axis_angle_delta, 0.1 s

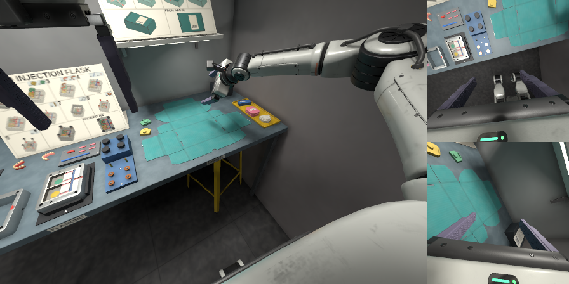R 763 -257 969, 81 16 -56, 55 -52 65, 128. L 431 88 1116, 0 0 -100, 0 -100 0, 128. Base. Head -22 44. Camera 146 -31 1253, 67 -27 -69, -38 -93 0

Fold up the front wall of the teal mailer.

right position: -0.3 -0.4 -2.3; rotation: 0.48 0.48 -0.74 26.5
left position: 0.0 0.0 0.0; rotation: -0.77 0.64 0.02 0.1
base: 0.0 0.0 0.0
